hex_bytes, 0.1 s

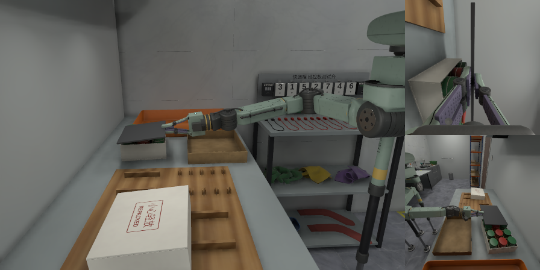R -143 310 1082, -99 11 -11, -11 -99 -1, 5. Base. Camera 440, 0 30 95, 100 1 0

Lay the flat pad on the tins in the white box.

6DC8027F57B78127F9FFB800800800
